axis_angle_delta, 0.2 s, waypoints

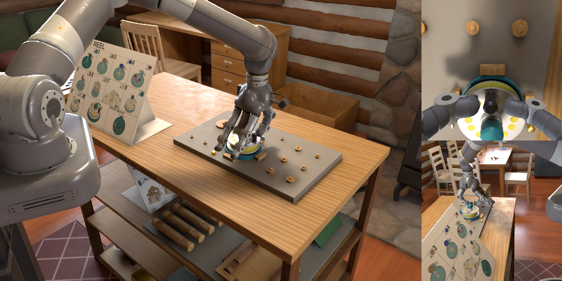R 616 110 80, 0 0 -100, -92 -39 0, 27, tips 0 -27 157, 30 122 160, 0 23 160, -30 121 160. Base. Camera 159 -704 629, 31 80 -51, 93 -38 -2

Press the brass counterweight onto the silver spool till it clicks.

position: -0.6 0.3 1.8; rotation: 0.00 -0.01 1.00 2.2; gripper: 2.7; thumb: 0.0 0.0 0.0; index: 0.0 0.3 -0.3; middle: 0.0 0.0 0.0; ring: 0.0 0.3 -0.2
base: 0.0 0.0 0.0
